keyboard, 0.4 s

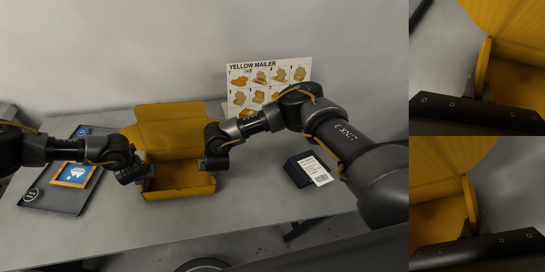R 26 680 408, -5 90 44, 99 0 11, 10. L -232 679 375, -5 89 45, 99 0 11, 9. Base. Head -12 50. Camera 710, 0 77 64, 100 0 0

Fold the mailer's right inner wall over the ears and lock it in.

R> r8 z25 L> r2 w1 z26
